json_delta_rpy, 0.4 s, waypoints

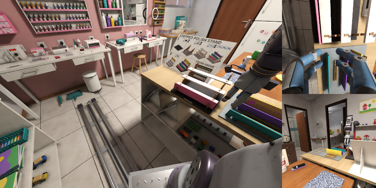R 577 -270 118, 18 -18 -97, 50 -83 25, 36, tips 19 -26 146, 18 26 147, -18 26 147, -18 -26 146. Base. Camera 333 178 407, 75 -11 -66, -14 -99 0

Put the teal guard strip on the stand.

{"arm": {"position": {"x": -86.6, "y": -68.7, "z": -15.1}, "rotation": {"roll": 9.9, "pitch": 10.2, "yaw": 0.2}, "grip": 0.29, "thumb": {"thumb_x": 0.0, "thumb_y": 0.7, "thumb_z": -0.2}, "index": {"index_x": 0.0, "index_y": 0.3, "index_z": 0.0}, "middle": {"middle_x": 0.0, "middle_y": -0.6, "middle_z": 0.1}, "ring": {"ring_x": 0.0, "ring_y": -0.1, "ring_z": 0.0}}, "base": {"forward": 0.0, "left": 0.1, "turn_left": 0.0}}
